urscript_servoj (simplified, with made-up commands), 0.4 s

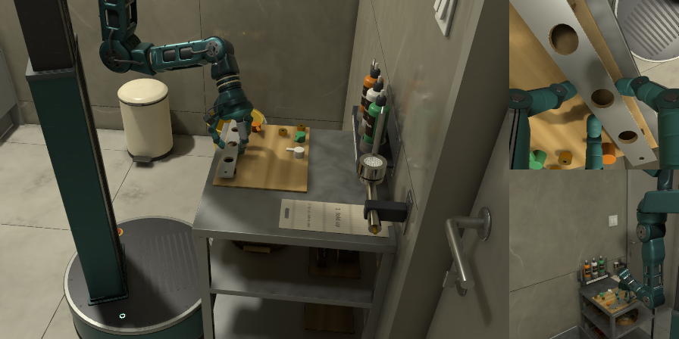R joints 29 -13 117 -31 -76 -127, 298 -182 34, 6 -2 -100, -15 99 -3, 47, tips 0 -30 152, 31 18 153, -25 15 151. Torso joints 736. Base. Camera 53 -1251 773, 21 77 -60, 97 -26 1
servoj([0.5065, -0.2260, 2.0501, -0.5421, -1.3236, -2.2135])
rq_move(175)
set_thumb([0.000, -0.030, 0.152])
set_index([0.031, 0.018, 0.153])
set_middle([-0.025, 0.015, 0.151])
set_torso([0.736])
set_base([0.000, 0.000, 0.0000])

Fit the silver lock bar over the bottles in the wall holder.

servoj([0.4667, -0.0984, 2.1407, -0.5554, -1.4637, -2.2586])
rq_move(200)
set_thumb([0.000, -0.026, 0.150])
set_index([0.020, 0.011, 0.150])
set_middle([-0.019, 0.011, 0.149])
